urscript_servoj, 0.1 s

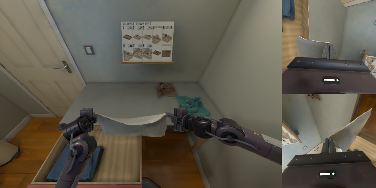R joints 19 81 -42 137 -20 -28 10, 467 -163 1037, 70 41 -58, -64 0 -77, 3. L joints -17 14 -10 139 47 -69 -118, 463 290 1038, 75 21 -63, 64 0 76, 3. Torso joints 799. Base. Head 0 43. Camera 136 -1 1515, 73 0 -68, 0 -100 0
servoj([0.3354, 1.4154, -0.7413, 2.3836, -0.3432, -0.4843, 0.1754]) # right
rq_move(249) # right
servoj([-0.2894, 0.2421, -0.1785, 2.4223, 0.8207, -1.1986, -2.0537]) # left
rq_move(249) # left
set_torso([0.799])
set_base([0.000, 0.000, 0.0000])
set_head([0.0011, 0.7500])

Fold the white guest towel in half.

servoj([0.3645, 1.3490, -0.7346, 2.3104, -0.3996, -0.4502, 0.1666]) # right
rq_move(255) # right
servoj([-0.2426, 0.1229, -0.1045, 2.3580, 0.6824, -1.2051, -2.0520]) # left
rq_move(255) # left
set_base([0.000, 0.000, -0.0001])
